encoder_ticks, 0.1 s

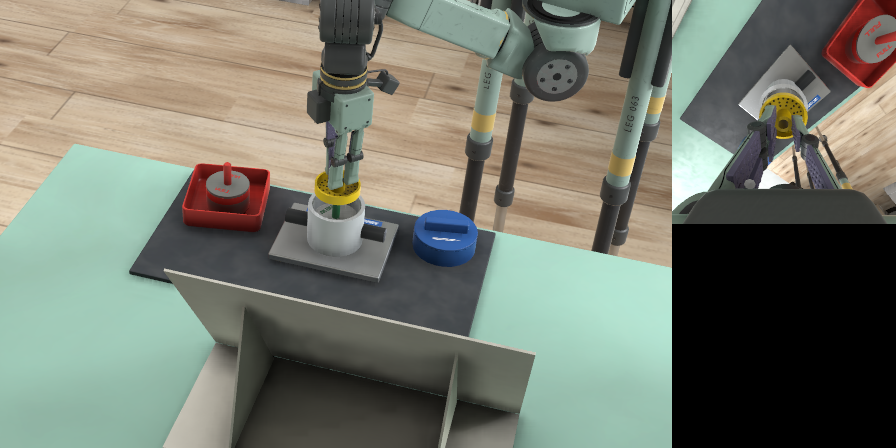R joints 62 113 -73 81 -69 109 -120, 729 -155 152, 0 0 -100, -56 -83 0, 19. Torso joints 554. Camera 1892 395 1114, -70 -33 -64, -46 89 4
2750,3329,1213,2967,1262,3286,681,19,554

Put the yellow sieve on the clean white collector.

2752,3325,1211,2975,1259,3281,684,0,554
